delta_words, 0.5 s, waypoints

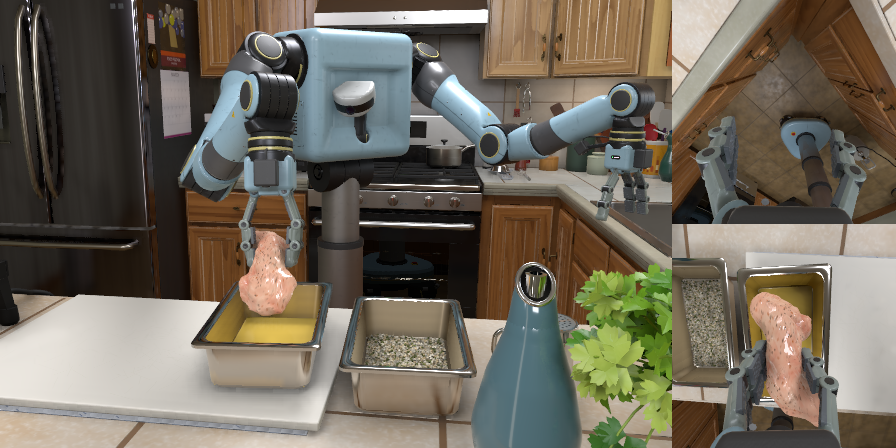R -90 232 841, 1 98 -20, -100 2 6, 41. L 568 245 1214, 0 100 0, -81 0 -59, 104. Camera 386, 0 21 98, 100 0 0

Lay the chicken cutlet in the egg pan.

R left 2 down 45 near 1 cw 2 close 2 L right 0
